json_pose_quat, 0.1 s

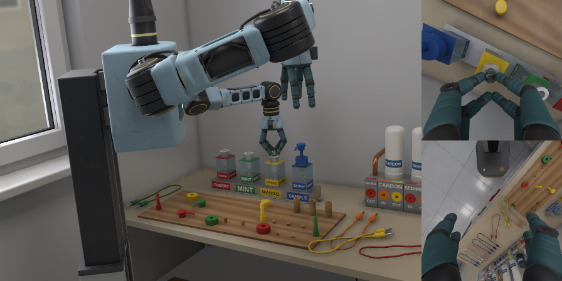R 411 -17 1257, 0 0 -100, 0 100 0, 112, tips 19 -66 131, 19 66 131, -19 66 131, -19 -66 131. L 454 578 968, 1 0 -100, -96 27 0, 14, tips 19 12 131, 19 -17 131, -19 -6 128, -19 7 128. Base. Camera 112 -1282 1482, 6 97 -24, 99 -8 -8
{"right": {"position": [0.411, -0.017, 1.257], "rotation": [0.001, 0.000, -1.000, 0.001], "gripper": 0.112, "thumb": [0.019, -0.066, 0.131], "index": [0.019, 0.066, 0.131], "middle": [-0.019, 0.066, 0.131], "ring": [-0.019, -0.066, 0.131]}, "left": {"position": [0.454, 0.578, 0.968], "rotation": [0.003, -0.603, 0.798, -0.001], "gripper": 0.014, "thumb": [0.019, 0.012, 0.131], "index": [0.019, -0.017, 0.131], "middle": [-0.019, -0.006, 0.128], "ring": [-0.019, 0.007, 0.128]}, "base": [0.000, 0.000, 0.000]}

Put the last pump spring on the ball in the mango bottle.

{"left": {"gripper": 0.015, "thumb": [0.019, 0.014, 0.131], "index": [0.019, -0.019, 0.131], "middle": [-0.019, -0.008, 0.128], "ring": [-0.019, 0.009, 0.128]}}
